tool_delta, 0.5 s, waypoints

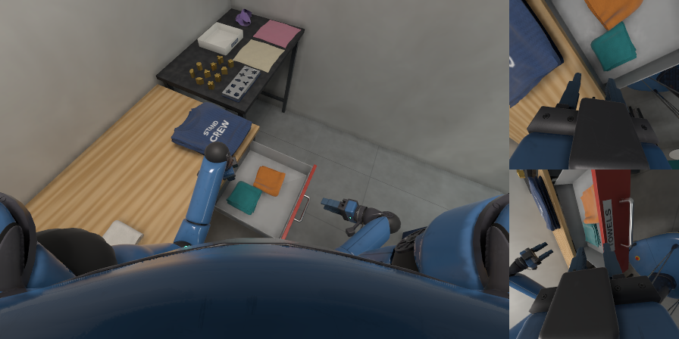R 304 812 249, -70 55 46, 49 83 -26, 34. L -105 742 366, 5 98 19, 33 16 -93, 48. Base. Head 0 63. Camera 1672, 0 89 46, 100 0 0

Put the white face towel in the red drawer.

L360468488500492430503 B500500500
